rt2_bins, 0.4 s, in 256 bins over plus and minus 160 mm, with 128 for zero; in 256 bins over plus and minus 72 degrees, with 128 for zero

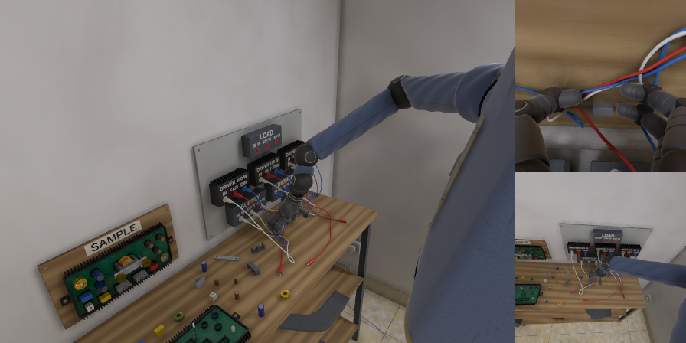R 751 -344 13, 39 -3 -92, 7 100 -1, 50, tips 0 -37 160, 15 36 160, -15 34 160. Base. Camera 113 538 750, 60 -70 -40, -77 -63 -6

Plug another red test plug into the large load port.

0 100 128 128 128 128 128 175 128 129 128 128 127 128 128 128 128 128 128 128
